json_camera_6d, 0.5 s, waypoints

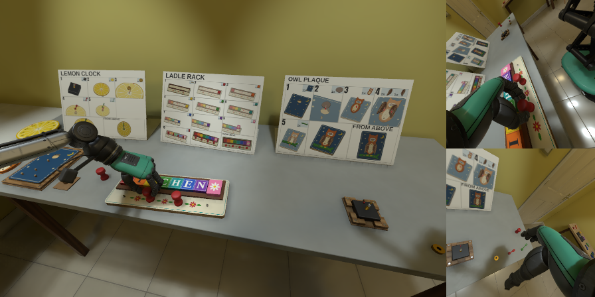R 480 48 276, 2 78 63, 84 -35 41, 96, tips 15 -12 123, 21 106 124, 4 106 125, -13 107 122, -28 104 102. L -227 126 546, 0 75 66, -100 -1 1, 25, tips 16 -26 124, 23 -67 125, 6 -65 125, -10 -43 56, -22 -42 51. Base. Head 11 32. Camera 495, -3 -77 -63
{"right": {"position": [0.480, 0.048, 0.276], "rotation": [-0.539, -0.519, 0.664, 0.842, -0.354, 0.407], "gripper": 0.096, "thumb": [0.015, -0.012, 0.123], "index": [0.021, 0.106, 0.124], "middle": [0.004, 0.106, 0.125], "ring": [-0.013, 0.107, 0.122], "little": [-0.028, 0.104, 0.102]}, "left": {"position": [-0.227, 0.126, 0.546], "rotation": [-0.015, 0.662, -0.749, -1.000, -0.009, 0.012], "gripper": 0.025, "thumb": [0.016, -0.026, 0.124], "index": [0.023, -0.067, 0.125], "middle": [0.006, -0.065, 0.125], "ring": [-0.010, -0.043, 0.056], "little": [-0.022, -0.042, 0.051]}, "base": [0.000, 0.000, 0.000], "head": [0.199, 0.551]}

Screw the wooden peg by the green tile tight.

{"right": {"position": [0.481, 0.048, 0.276], "rotation": [-0.539, -0.519, 0.664, 0.842, -0.354, 0.407], "gripper": 0.096, "thumb": [0.015, -0.012, 0.123], "index": [0.021, 0.106, 0.124], "middle": [0.004, 0.106, 0.125], "ring": [-0.013, 0.107, 0.122], "little": [-0.028, 0.104, 0.102]}, "left": {"position": [-0.229, 0.125, 0.545], "rotation": [0.763, 0.429, -0.484, -0.647, 0.506, -0.571], "gripper": 0.041, "thumb": [0.016, -0.019, 0.124], "index": [0.023, -0.074, 0.125], "middle": [0.007, -0.075, 0.125], "ring": [-0.010, -0.041, 0.063], "little": [-0.022, -0.040, 0.056]}, "base": [0.000, 0.000, 0.000], "head": [0.201, 0.549]}
